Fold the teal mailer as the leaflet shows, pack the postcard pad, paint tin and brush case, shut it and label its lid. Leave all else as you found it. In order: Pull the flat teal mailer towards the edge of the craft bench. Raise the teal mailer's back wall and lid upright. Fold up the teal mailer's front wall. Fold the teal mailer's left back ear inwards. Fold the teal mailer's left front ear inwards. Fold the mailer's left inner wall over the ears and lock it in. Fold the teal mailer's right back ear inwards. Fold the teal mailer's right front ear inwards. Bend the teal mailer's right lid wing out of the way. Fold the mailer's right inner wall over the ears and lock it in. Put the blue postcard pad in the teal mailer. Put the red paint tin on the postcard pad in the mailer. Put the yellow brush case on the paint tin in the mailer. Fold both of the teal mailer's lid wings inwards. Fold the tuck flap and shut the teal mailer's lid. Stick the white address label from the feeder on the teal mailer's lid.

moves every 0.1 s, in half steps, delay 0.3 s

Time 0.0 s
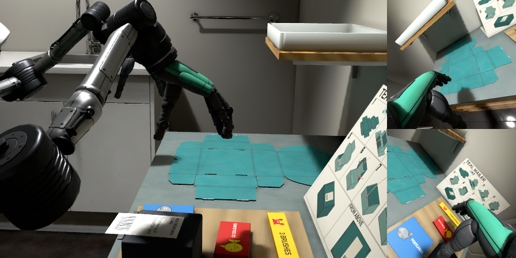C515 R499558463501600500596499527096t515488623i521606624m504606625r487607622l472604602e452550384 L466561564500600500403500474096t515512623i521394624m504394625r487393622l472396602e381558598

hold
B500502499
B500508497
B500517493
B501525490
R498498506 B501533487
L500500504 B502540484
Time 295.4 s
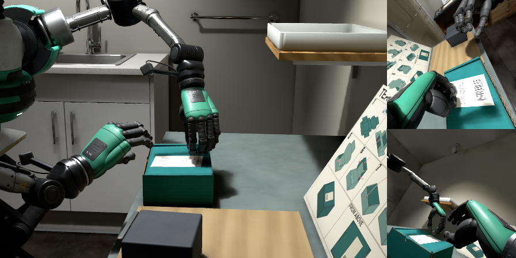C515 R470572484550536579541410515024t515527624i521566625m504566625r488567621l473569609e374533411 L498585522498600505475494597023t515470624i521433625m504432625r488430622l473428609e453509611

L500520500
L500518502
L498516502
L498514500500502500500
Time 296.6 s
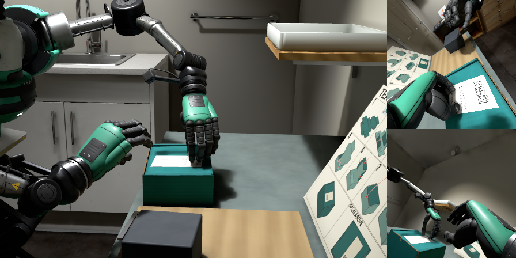C515 R470569475545536582541410517024t515527624i521566625m504566625r488567621l473569609e372532411 L497587520500600498482502598030t515476624i521431626m504431625r488430622l473428609e453513613

L500520500
L500518500
L500516502
L500514502
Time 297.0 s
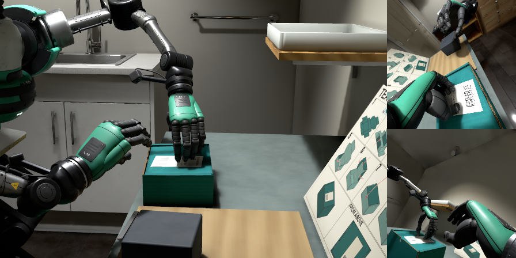C515 R470569475545536582541410517024t515527624i521566625m504566625r488567621l473569609e372532411 L490588520501600498482502598030t515476624i521431626m504431625r488430622l473428609e452510615

L500506502t499500501
L498496502
L492488502t499500501
L482484501
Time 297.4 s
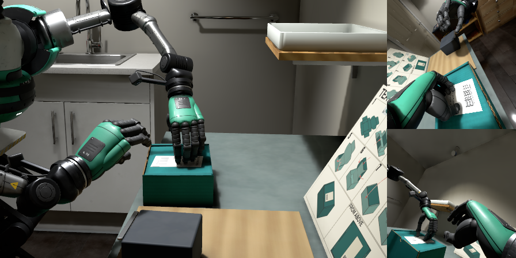C515 R470569475545536582541410517024t515527624i521566625m504566625r488567621l473569609e372532411 L490589520501600498482502598030t515476624i521431626m504431625r488430622l473428609e452510615

L460490502
L448498501
L462508502
L486516501
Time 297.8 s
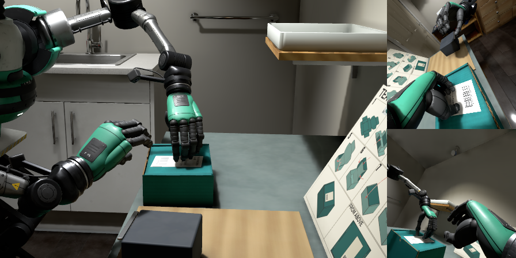C515 R470569475545536582541410517024t515527624i521566625m504566625r488567621l473569609e372532411 L487587521500600498482502598030t515476625i521431626m504431625r488430622l473428609e451506616

L500520500
L500518500
L500516500t500499499
hold
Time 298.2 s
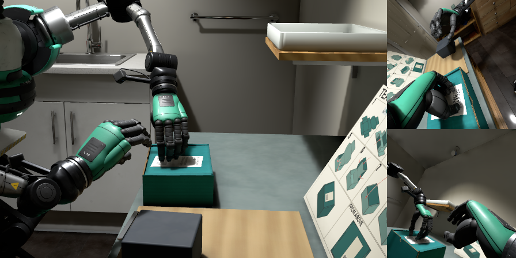C515 R470569475545536582541410517024t515527624i521566625m504566625r488567621l473569609e372532411 L481589521500600498482502598030t515476625i521431626m504431625r488430622l473428609e450504616

hold
hold
L500514502
Li500499500
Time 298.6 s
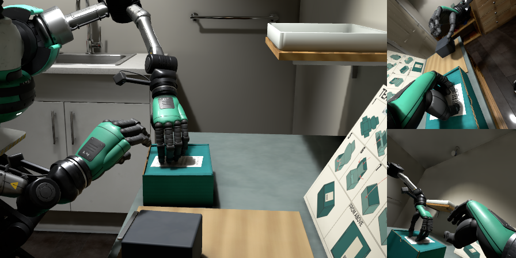C515 R470569475545536582541410517024t515527624i521566625m504566625r488567621l473569609e372532411 L481589521500600499482501598031t515477624i521431626m504431625r488430622l473428609e450504615

L500512502t501501500i500496499m500496500r500497500l500497500
L500496502t501508500i500489499m500489499r500491500l500492500
L500478500t501516501i500484500m500485500r500488500l500489500
L502460500t500516500i500488500m500485499r500488500l500489500
L500450506t500508500m500493500
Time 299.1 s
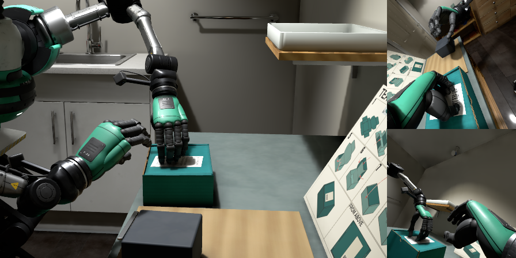C515 R470569475545536582541410517024t515527624i521566625m504566625r488567621l473569609e372532411 L481589521500600499482501598036t515478624i521427625m504427625r488427622l473424609e450504616

L500444528i500499500m500499500
L501442554t500499500
L504454576
L505468586
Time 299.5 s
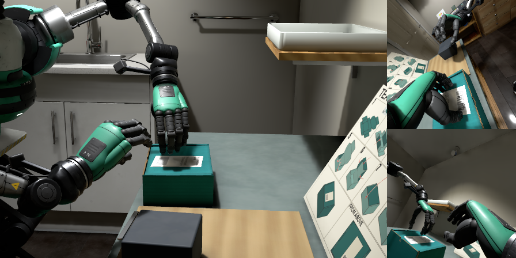C515 R470569475545536582541410517024t515527624i521566625m504566625r488567621l473569609e372532411 L481579523501600499482502598062t515492624i521415625m504414625r488415622l473413609e447501620

L505478590
L505482592
L505488594
L505492594
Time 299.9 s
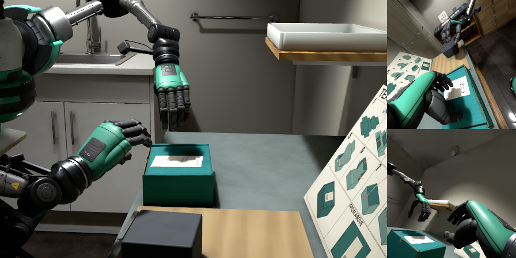C515 R470569475545536582541410517024t515527624i521566625m504566625r488567621l473569609e372532411 L482572538501600498482502598061t515491624i521415625m504416625r488415622l473413609e441501632

L505494594
L505494594
L505496594
L505500588e454518535
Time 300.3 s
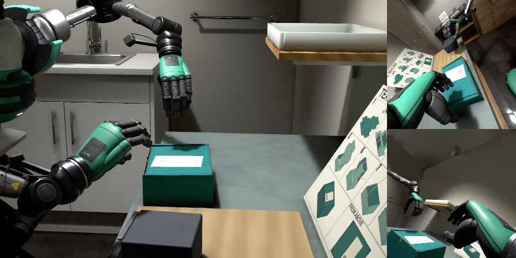C515 R470569475545536582541410517024t515527624i521566625m504566625r488567621l473569609e372532411 L483569558501600498482502598061t515491624i521415625m504416625r488415622l473413609e431507646

L503500556e473508518
L501500520
hold
hold
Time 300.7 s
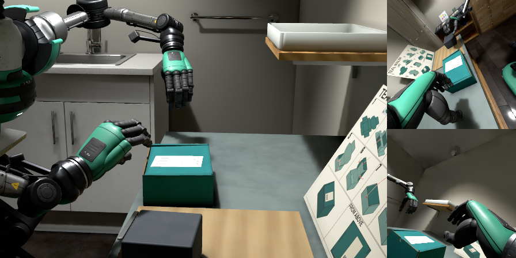C515 R470569475545536582541410517024t515527624i521566625m504566625r488567621l473569609e372532411 L484569578501600498482503598061t515491624i521415625m504416625r488415622l473413609e419513657

hold
hold
hold
hold
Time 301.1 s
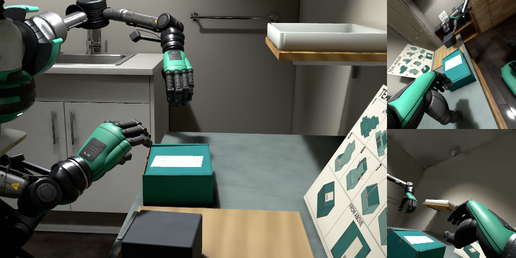C515 R470569475545536582541410517024t515527624i521566625m504566625r488567621l473569609e372532411 L484569578501600498482502598061t515491624i521415625m504416625r488415622l473413609e419513657

hold
hold
hold
hold
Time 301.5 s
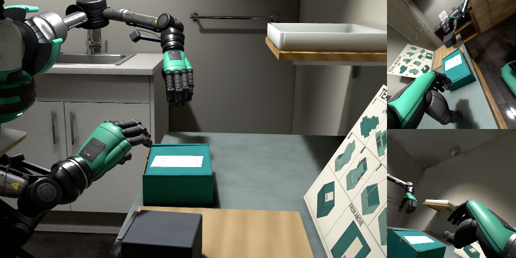C515 R470569475545536582541410517024t515527624i521566625m504566625r488567621l473569609e372532411 L484569578501600498482502598061t515491624i521415625m504416625r488415622l473413609e419513657

hold
hold
hold
hold
